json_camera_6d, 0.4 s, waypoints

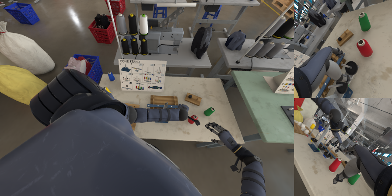R 418 235 698, -34 -3 94, -42 -89 -18, 96, tips 15 -12 123, 21 106 124, 4 106 125, -13 107 122, -28 104 102. L 272 126 823, -1 50 87, -56 72 -42, 74, tips 15 -2 124, 24 -91 125, 6 -91 125, -10 -40 66, -21 -40 59. Base. Head 44 60. Camera 889, 0 -50 -87
{"right": {"position": [0.418, 0.235, 0.698], "rotation": [-0.843, 0.451, -0.293, -0.416, -0.892, -0.178], "gripper": 0.096, "thumb": [0.015, -0.012, 0.123], "index": [0.021, 0.106, 0.124], "middle": [0.004, 0.106, 0.125], "ring": [-0.013, 0.107, 0.122], "little": [-0.028, 0.104, 0.102]}, "left": {"position": [0.272, 0.126, 0.823], "rotation": [0.830, 0.487, -0.273, -0.558, 0.718, -0.416], "gripper": 0.074, "thumb": [0.015, -0.002, 0.124], "index": [0.024, -0.091, 0.125], "middle": [0.006, -0.091, 0.125], "ring": [-0.010, -0.040, 0.066], "little": [-0.021, -0.040, 0.059]}, "base": [0.000, 0.000, 0.000], "head": [0.769, 1.048]}

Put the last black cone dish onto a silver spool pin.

{"right": {"position": [0.419, 0.234, 0.697], "rotation": [-0.843, 0.451, -0.293, -0.416, -0.892, -0.178], "gripper": 0.096, "thumb": [0.015, -0.012, 0.123], "index": [0.021, 0.106, 0.124], "middle": [0.004, 0.106, 0.125], "ring": [-0.013, 0.107, 0.122], "little": [-0.028, 0.104, 0.102]}, "left": {"position": [0.242, 0.060, 0.769], "rotation": [0.887, 0.403, -0.226, -0.462, 0.769, -0.443], "gripper": 0.074, "thumb": [0.015, -0.002, 0.124], "index": [0.024, -0.091, 0.125], "middle": [0.006, -0.090, 0.125], "ring": [-0.010, -0.040, 0.065], "little": [-0.021, -0.039, 0.059]}, "base": [0.000, 0.000, 0.000], "head": [0.767, 1.047]}
